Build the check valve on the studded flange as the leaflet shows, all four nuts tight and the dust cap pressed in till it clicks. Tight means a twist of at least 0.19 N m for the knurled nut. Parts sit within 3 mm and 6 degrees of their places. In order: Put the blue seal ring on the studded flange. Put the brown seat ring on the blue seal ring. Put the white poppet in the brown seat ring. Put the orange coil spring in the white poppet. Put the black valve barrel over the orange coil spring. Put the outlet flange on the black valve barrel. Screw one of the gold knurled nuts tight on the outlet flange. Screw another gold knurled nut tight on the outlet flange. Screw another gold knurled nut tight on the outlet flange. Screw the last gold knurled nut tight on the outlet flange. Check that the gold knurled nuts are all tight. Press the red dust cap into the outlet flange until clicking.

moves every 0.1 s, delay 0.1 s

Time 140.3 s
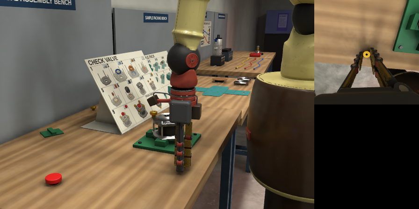C515 R516593437500600500526500596023e541423448

R501487501
R501474502500501500500
R501459506500503500500
R503452513500504500500
R504451526500506500500
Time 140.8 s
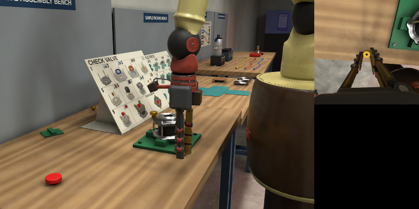C515 R516579439499600500530500595023e551411454

R505456540500507499500
R505466551500509499500
R506474557501511500500
R507482561501512500500
R508487561501512499500
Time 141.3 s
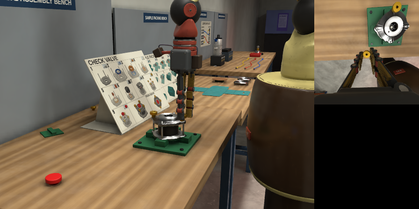C515 R519562467499600499547501588023e564399473

R507496556502511499500
R506504547502509500500
R504513528502506500500
R502517511501504500500
R501513502
